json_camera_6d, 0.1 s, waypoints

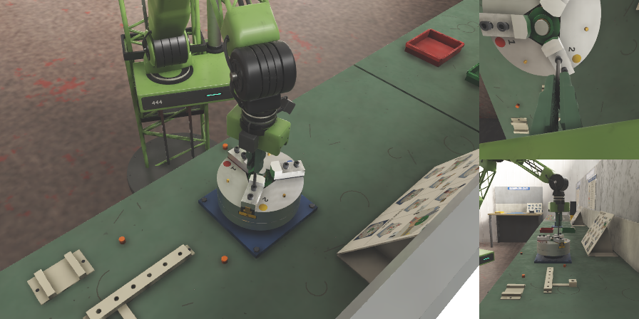R 31 21 872, -3 70 72, 86 38 -34, 5. Base. Camera 838, 2 -70 -72
{"arm": {"position": [0.031, 0.021, 0.872], "rotation": [0.512, -0.608, 0.608, 0.859, 0.383, -0.340], "gripper": 0.005}, "base": [0.000, 0.000, 0.000]}

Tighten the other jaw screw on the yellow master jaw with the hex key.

{"arm": {"position": [0.031, 0.024, 0.873], "rotation": [0.432, -0.639, 0.636, 0.901, 0.326, -0.285], "gripper": 0.000}, "base": [0.000, 0.000, 0.000]}
